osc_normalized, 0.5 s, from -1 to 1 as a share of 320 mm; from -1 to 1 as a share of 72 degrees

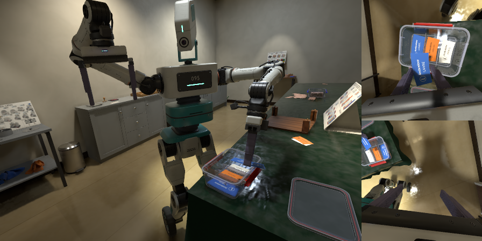R 347 -413 378, 0 0 -100, 0 -100 0, 128. L 538 10 115, 12 -26 -96, -63 73 -27, 59. Base. Camera 970 -407 464, -89 33 -30, 37 93 -8

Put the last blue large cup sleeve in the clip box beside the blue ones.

[0.000, 0.000, 0.000, 0.000, 0.000, 0.000, -1.00, -0.124, -0.170, -0.010, -0.005, -0.065, -0.188, 0.23, 0.000, 0.000, 0.000]
